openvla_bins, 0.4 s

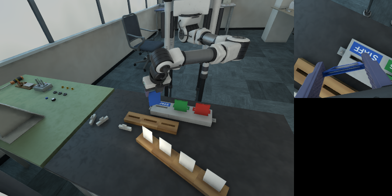R 33 -28 661, -7 44 90, 94 -27 21, 61. Base. Camera 523, -9 -78 -62

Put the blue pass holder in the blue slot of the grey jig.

140 124 130 133 173 164 128 128 128 128
